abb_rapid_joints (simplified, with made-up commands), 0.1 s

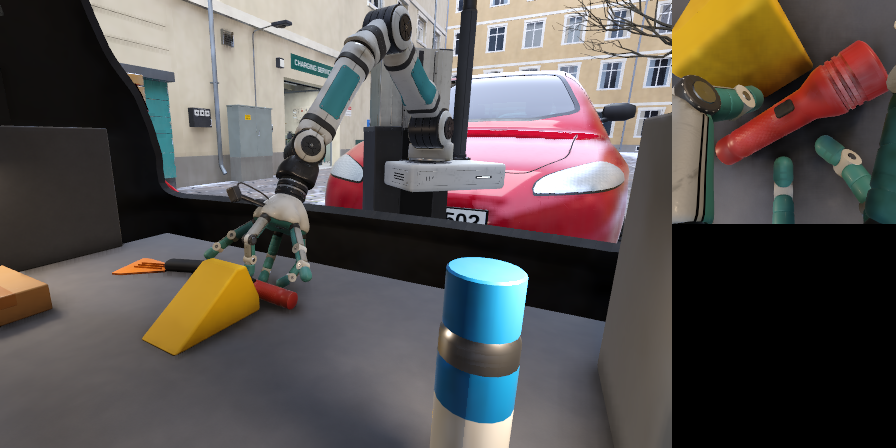R joints 54 45 94 32 10 140, 497 -558 41, 39 -38 -84, -60 59 -54, 57, tips 0 -39 147, 107 -35 134, 21 29 146, -21 27 146, -107 -35 134. Torso joints 443. Camera 1117 -592 277, -94 25 -23, 26 97 0
MoveAbsJ [53.8,45.1,93.7,32.1,10.1,140.3], v10, fine, tool0;
g_MoveTo 57.0;
Set_thumb [0.0,-39.3,146.7];
Set_index [106.6,-35.4,134.1];
Set_middle [21.2,28.9,146.0];
Set_ring [-20.7,27.4,146.3];
Set_little [-107.2,-34.8,134.4];
Set_torso [443.0];

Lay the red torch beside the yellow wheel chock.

MoveAbsJ [54.2,38.4,98.7,30.5,11.6,141.9], v300, fine, tool0;
g_MoveTo 78.5;
Set_thumb [0.0,-50.3,146.7];
Set_index [111.7,-36.3,130.2];
Set_middle [28.2,38.9,146.0];
Set_ring [-27.7,38.4,146.3];
Set_little [-110.9,-35.8,131.1];
